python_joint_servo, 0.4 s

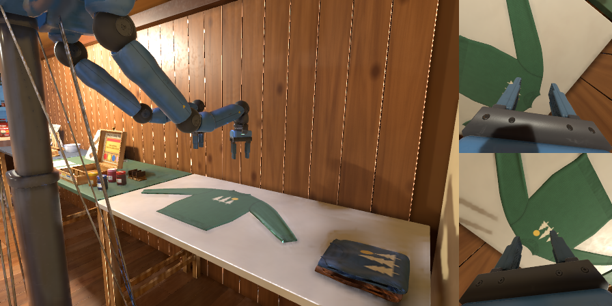R joints -3 39 66 0 -105 -62, 650 -186 254, -1 0 -100, -90 43 1, 58. L joints -6 43 60 0 -103 -59, 666 154 266, 0 0 -100, 91 42 0, 57. Torso joints 832. Base. Camera -244 -989 482, 70 69 -17, 70 -71 0
right.servo_j([-0.053, 0.673, 1.146, -0.001, -1.826, -1.077])
right.gripper.move(0.058)
left.servo_j([-0.105, 0.743, 1.055, -0.003, -1.802, -1.029])
left.gripper.move(0.057)
torso.move(0.832)
base.move(0.000, 0.000, 0.000)

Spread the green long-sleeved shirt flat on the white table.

right.servo_j([-0.107, 0.774, 0.981, -0.003, -1.759, -1.304])
right.gripper.move(0.050)
left.servo_j([-0.116, 0.781, 0.972, -0.003, -1.750, -1.291])
left.gripper.move(0.050)
